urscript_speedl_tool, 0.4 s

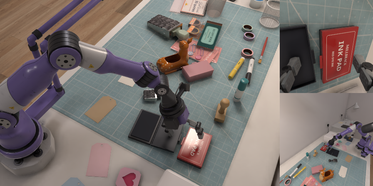R 139 685 399, 40 90 -17, 83 -44 -34, 82. Camera 715, 0 77 63, 100 0 0

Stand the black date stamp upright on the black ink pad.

speedl(in_tool([0.005, 0.014, -0.036, 0.02, 0.02, 0.05]), a=5)
rq_move(0)
